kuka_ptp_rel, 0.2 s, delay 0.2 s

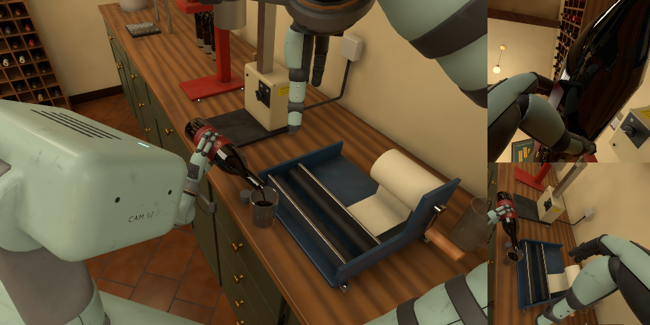R joints 165 78 -80 101 -116 144 -173, 293 -179 477, 0 0 -100, 100 0 0, 81, tips 13 -10 103, 18 89 104, 3 90 105. L joints 68 42 -81 96 -41 -95 151, 616 68 108, 98 -19 0, 0 0 -100, 64, tips 12 -1 104, 18 -79 107, 3 -77 106. Torso joints 204. Camera -10 -206 646, 72 22 -66, 29 -96 -1

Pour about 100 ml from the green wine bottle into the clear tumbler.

R: PTP_REL {A1 0.05, A2 -0.01, A3 -0.03, A4 -0.05, A5 -0.02, A6 0.03, A7 -0.06}
L: PTP_REL {A1 -1.48, A2 -1.23, A3 1.00, A4 -0.68, A5 0.98, A6 -0.66, A7 1.95}
L: GRIP(49.5)
